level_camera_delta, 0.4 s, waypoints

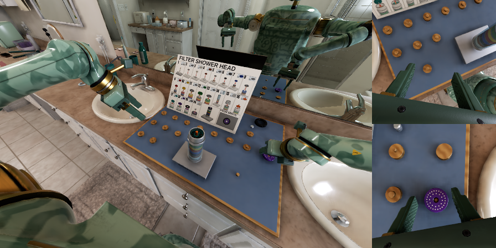R 345 445 276, 13 88 46, 96 0 -27, 59. L -168 286 353, 43 88 19, 41 -1 -91, 64. Base. Camera 493, 0 71 70, 100 0 0

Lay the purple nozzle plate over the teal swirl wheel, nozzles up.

R499510499500500500500 L500500500 B500500500
